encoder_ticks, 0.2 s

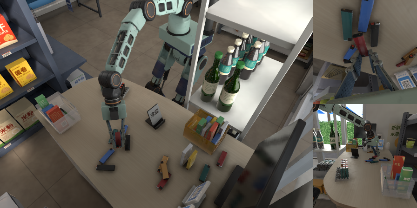R joints -11 67 21 51 -2 39 136, 745 336 60, 30 40 -87, -86 51 -6, 22. Torso joints 384. Base. Camera 923 775 866, -43 -47 -77, -74 67 0
1925,2807,2285,2628,2027,2497,3598,22,384,0,0,2048

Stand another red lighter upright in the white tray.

2027,2745,2347,2734,2039,2528,3450,14,384,0,0,2048
